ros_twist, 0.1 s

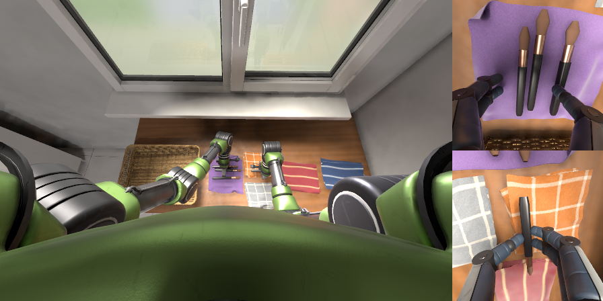R 335 -211 54, 12 0 -99, 99 0 12, 10, tips 0 -14 145, 12 13 146, -12 12 147. L 362 11 27, -6 0 -100, -100 1 6, 79, tips 0 49 145, 12 -48 147, -12 -48 147. Base. Head 0 69. Camera 89 -1 1016, 36 0 -93, 0 -100 0

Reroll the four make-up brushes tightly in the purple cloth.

right_twist: {linear: {x: 0.000, y: 0.000, z: 0.000}, angular: {x: 0.00, y: 0.00, z: 0.00}}
right_gripper: {position: 0.000}
right_thumb: {thumb_x: 0.000, thumb_y: 0.000, thumb_z: 0.000}
right_index: {index_x: 0.000, index_y: 0.000, index_z: 0.000}
right_middle: {middle_x: 0.000, middle_y: 0.000, middle_z: 0.000}
left_twist: {linear: {x: -0.012, y: 0.005, z: 0.020}, angular: {x: 0.01, y: -0.06, z: 0.00}}
left_gripper: {position: 0.080}
left_thumb: {thumb_x: 0.000, thumb_y: 0.000, thumb_z: 0.000}
left_index: {index_x: 0.000, index_y: 0.000, index_z: 0.000}
left_middle: {middle_x: 0.000, middle_y: 0.000, middle_z: 0.000}
cmd_vel: {linear: {x: 0.000, y: 0.000}, angular: {z: 0.00}}
head: {pan: 0.00, tilt: 0.00}
